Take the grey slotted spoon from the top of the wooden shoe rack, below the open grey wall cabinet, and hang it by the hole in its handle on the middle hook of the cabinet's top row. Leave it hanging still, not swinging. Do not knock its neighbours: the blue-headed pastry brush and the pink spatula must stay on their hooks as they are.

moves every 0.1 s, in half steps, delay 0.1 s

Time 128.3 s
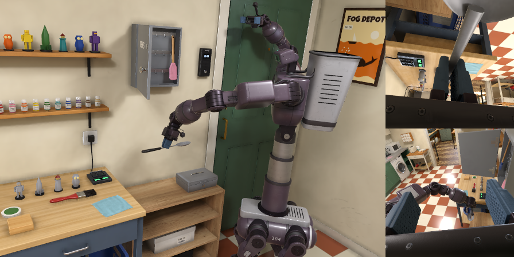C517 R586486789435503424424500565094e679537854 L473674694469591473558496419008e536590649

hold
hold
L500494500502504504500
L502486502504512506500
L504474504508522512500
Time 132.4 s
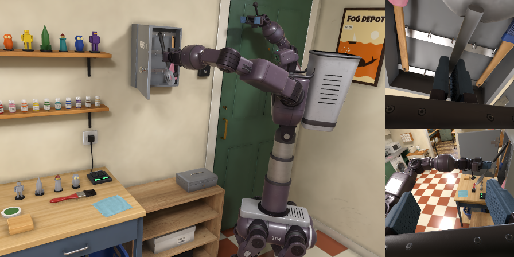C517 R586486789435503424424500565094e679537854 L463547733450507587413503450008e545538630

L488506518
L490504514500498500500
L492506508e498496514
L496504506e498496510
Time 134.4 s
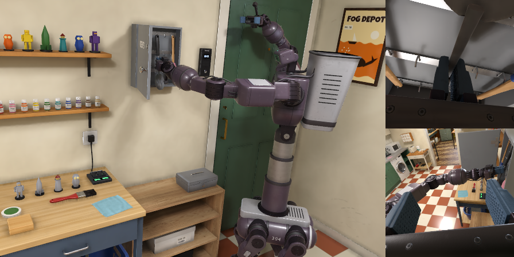C517 R586486789435503424424500565094e679536854 L452555749450477583414501448008e535575648

hold
hold
L500500502500500500534
hold
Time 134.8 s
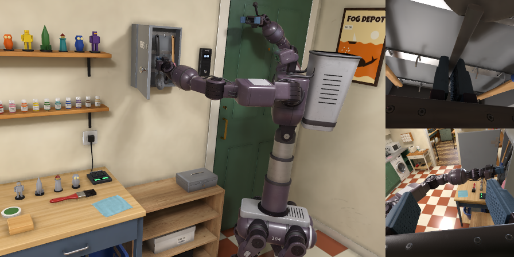C517 R586486789435503424424500565094e679536854 L452555749450478583414501448008e535574648

hold
hold
hold
hold
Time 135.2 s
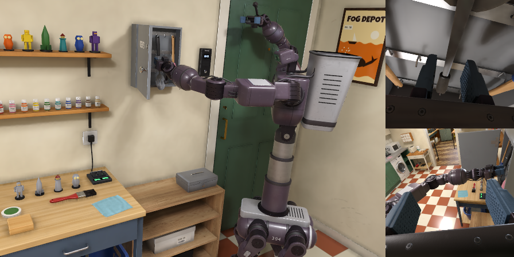C517 R586486789435503424424500565094e679536854 L452555749449478583414501448042e535575648

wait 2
L504500494
L508502486
L518506472500500500506
L528508456
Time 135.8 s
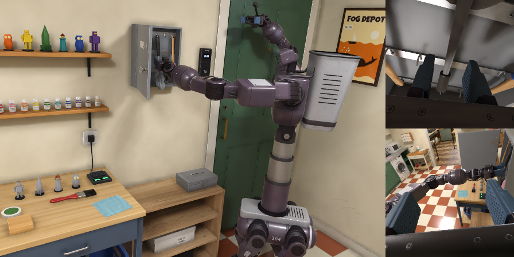C517 R586486789435503424424500565094e679536854 L453555748449478583414501448042e535575646

L542510442502500500519
L556512434
L566514432500500500531
L570512432
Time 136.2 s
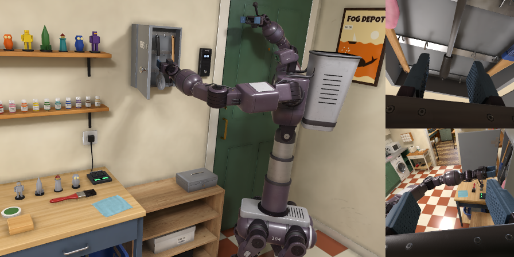C517 R586486789435503424424500565094e679536854 L461557737449477583415501448061e537583633

L568512436500500502515
L560512446
L546510458500500500504
L532506472
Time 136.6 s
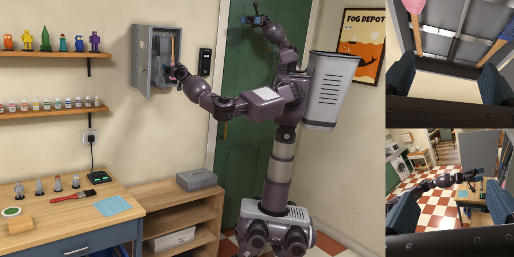C517 R586486789435503424424500565094e679536854 L474560725449477583415501448090e544594617

L518504484
hold
hold
hold
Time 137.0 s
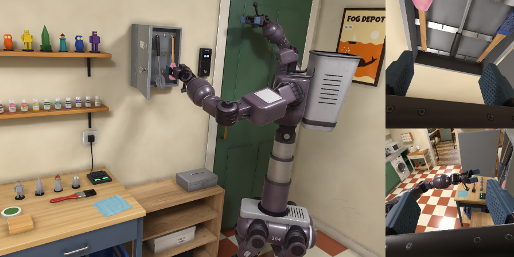C517 R586486789435503424424500565094e679536854 L479561720449478583415501448094e547596613

hold
hold
L500500500
hold
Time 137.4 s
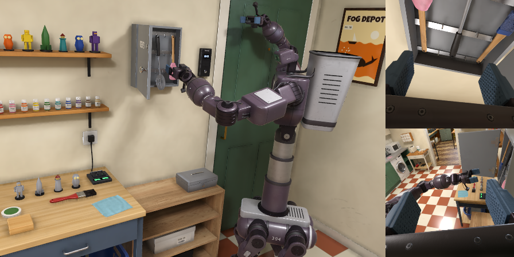C517 R586486789435503424424500565094e679536854 L479561721449478583415501448094e547596613

hold
hold
hold
hold
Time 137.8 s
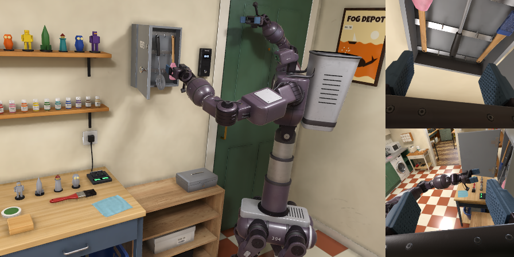C517 R586486789435503424424500565094e679536854 L479561721449478583415501448094e547596613

done
